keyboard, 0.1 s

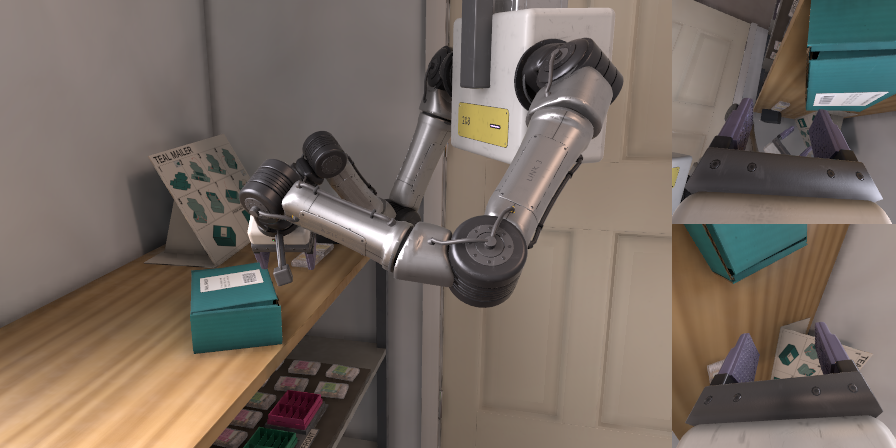R -149 317 1288, -70 71 6, -71 -68 -19, 70. L -90 332 1042, 7 79 61, -99 0 11, 70. Base. Camera 483, -1 26 97, 100 2 0

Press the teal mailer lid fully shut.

L> a2 f12 w9
